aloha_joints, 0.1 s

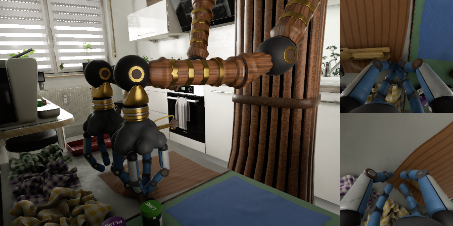R joints -27 18 32 83 -9 -98 -86, 667 -210 794, 0 0 -100, 17 98 0, 36, tips 0 -28 179, 28 0 179, 0 28 179, -28 0 179. L joints -20 28 -6 66 2 -93 -30, 699 -11 796, 0 0 -100, -58 81 0, 5, tips 0 13 175, 11 2 174, -2 -12 174, -9 1 173. Torso joints 500. Base. Camera 1019 409 1100, -70 -68 -22, -69 72 -5
[-0.345, 0.488, -0.097, 1.144, 0.033, -1.624, -0.518, 0.03, 0.000, 0.013, 0.175, 0.011, 0.002, 0.174, -0.002, -0.012, 0.174, -0.009, 0.001, 0.173, -0.465, 0.312, 0.560, 1.451, -0.156, -1.707, -1.493, 0.18, 0.000, -0.028, 0.179, 0.028, 0.000, 0.179, 0.000, 0.028, 0.179, -0.028, 0.000, 0.179, 0.500, 0.000, 0.000, 0.000]

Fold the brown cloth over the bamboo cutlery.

[-0.345, 0.488, -0.097, 1.144, 0.033, -1.624, -0.518, 0.00, 0.000, 0.007, 0.171, -0.001, 0.000, 0.167, 0.000, 0.000, 0.167, 0.001, 0.000, 0.167, -0.463, 0.310, 0.559, 1.436, -0.154, -1.690, -1.491, 0.18, 0.000, -0.028, 0.180, 0.028, 0.000, 0.179, 0.000, 0.028, 0.179, -0.028, 0.000, 0.179, 0.500, 0.000, 0.000, 0.000]
